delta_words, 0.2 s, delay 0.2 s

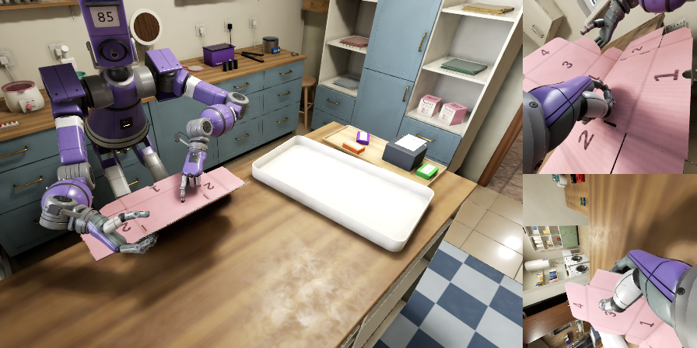R -264 558 527, 94 -23 26, 35 72 -60, 41, tips 15 19 125, 21 74 125, 4 75 125, -12 75 121. L -223 688 820, -1 98 -20, 3 20 98, 0, tips 33 -78 94, 29 -110 121, 6 -40 64, -10 -38 59. Base. Camera 685, 2 60 80, 100 -3 0

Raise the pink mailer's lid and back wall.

R right 3 down 8 near 6 tipaway 5 cw 3 tipleft 3 close 1t500500500i500500500m500500500r500500500 L right 1 up 16 near 5 tipaway 2t500500500i499515505m500500500 B500500500
